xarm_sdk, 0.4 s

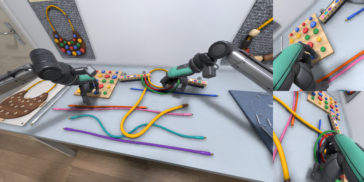R 575 -77 54, -1 1 -100, 32 95 0, 16, tips 17 25 106, 17 69 108, 6 43 74, -10 40 66, -21 39 59. L 484 275 61, -12 0 -99, -99 -7 12, 46, tips 14 -5 121, 15 -88 122, 7 -44 74, -10 -40 66, -21 -39 59. Base. Head 10 27. Camera 219 11 378, 70 16 -69, 17 -98 -6
right.set_servo_cartesian([575.1, -77.2, 53.6, 179.8, -0.5, 161.4])
right.set_gripper_position(139)
right.move_thumb(16.8, 25.4, 106.4)
right.move_index(17.0, 68.7, 107.7)
right.move_middle(6.5, 43.5, 74.1)
right.move_ring(-9.7, 40.0, 66.0)
right.move_little(-21.1, 39.3, 59.3)
left.set_servo_cartesian([484.0, 275.4, 60.5, 173.2, 0.6, -85.9])
left.set_gripper_position(405)
left.move_thumb(13.9, -5.1, 121.5)
left.move_index(14.6, -88.0, 121.9)
left.move_middle(6.6, -43.8, 74.4)
left.move_ring(-9.9, -40.3, 66.4)
left.move_little(-21.1, -39.0, 59.5)
base.move(0.0, 0.0, 0.0)
head.move(10.2, 27.2)

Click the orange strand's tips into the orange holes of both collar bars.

right.set_servo_cartesian([573.8, -73.8, 55.0, 180.1, -0.2, 161.5])
right.move_thumb(16.5, 25.0, 106.4)
right.move_index(16.8, 68.7, 107.6)
right.move_middle(6.5, 43.5, 74.2)
right.move_ring(-9.7, 39.9, 66.0)
right.move_little(-21.6, 39.4, 58.6)
left.set_servo_cartesian([482.9, 278.8, 60.1, 173.3, 0.2, -85.9])
left.set_gripper_position(406)
left.move_thumb(13.9, -5.0, 121.5)
left.move_index(15.3, -87.3, 122.0)
left.move_middle(6.6, -43.9, 74.5)
left.move_ring(-9.9, -40.4, 66.4)
left.move_little(-20.8, -38.9, 59.5)
base.move(-32.5, 73.5, 0.0)
